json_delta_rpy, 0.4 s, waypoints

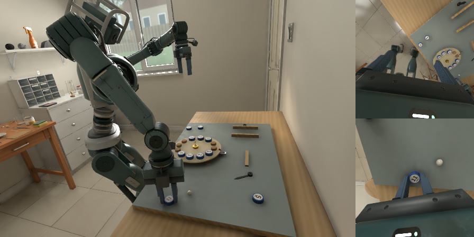R 111 -572 34, 0 0 -100, 92 -38 0, 29. L 410 -76 325, 0 0 -100, 0 -100 0, 110. Base. Camera 30 -1015 453, 29 89 -36, 93 -35 -13

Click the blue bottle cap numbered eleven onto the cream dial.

{"right": {"position": {"x": 5.6, "y": 4.6, "z": 27.2}, "rotation": {"roll": -0.2, "pitch": -0.1, "yaw": -3.2}, "grip": 0.00}}
